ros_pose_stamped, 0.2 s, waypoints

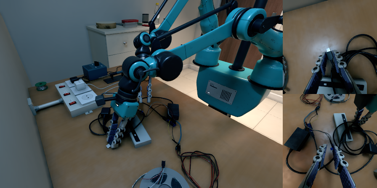R 642 -90 68, 31 48 -82, 83 -56 -2, 21. L 846 -7 22, 37 -1 -93, -2 -100 0, 21. Camera 989 329 429, -52 -67 -53, -79 61 1
right_pose: {position: {x: 0.6416, y: -0.0900, z: 0.0677}, orientation: {x: -0.845, y: -0.443, z: -0.263, w: 0.147}}
right_gripper: {position: 0.0212}
left_pose: {position: {x: 0.8457, y: -0.0070, z: 0.0224}, orientation: {x: 0.982, y: -0.009, z: 0.190, w: 0.002}}
left_gripper: {position: 0.0205}

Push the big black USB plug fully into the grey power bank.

right_pose: {position: {x: 0.6350, y: -0.0990, z: 0.1098}, orientation: {x: -0.844, y: -0.443, z: -0.264, w: 0.147}}
left_pose: {position: {x: 0.8453, y: -0.0069, z: 0.0226}, orientation: {x: 0.982, y: -0.010, z: 0.189, w: 0.002}}
left_gripper: {position: 0.0139}
